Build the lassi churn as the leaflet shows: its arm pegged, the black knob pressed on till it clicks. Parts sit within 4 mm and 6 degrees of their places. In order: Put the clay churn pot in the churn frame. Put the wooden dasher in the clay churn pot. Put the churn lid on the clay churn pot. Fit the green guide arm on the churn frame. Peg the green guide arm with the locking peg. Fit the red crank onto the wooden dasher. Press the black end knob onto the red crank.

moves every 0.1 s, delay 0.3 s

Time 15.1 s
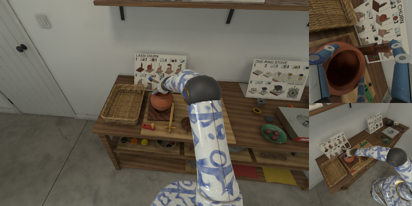C546 R511654431487566574581464547127t500435646i571541647m443536646e530566317

hold
hold
hold
R500500497499500499500
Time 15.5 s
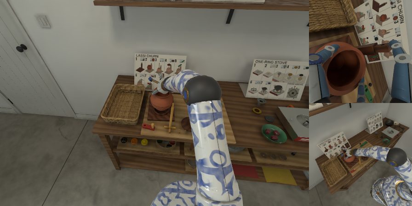C546 R511654431487566574581464547126t500437646i571541647m442537646e530567317

R499503496
R499506497500500499500
R500508497500500499500
R500509497
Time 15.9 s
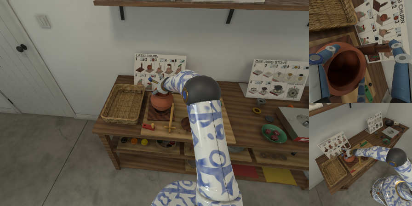C546 R511654430488567573580463547126t500438646i571541647m442538646e530567317

R500508498
R500507500
R500505501
R500503500
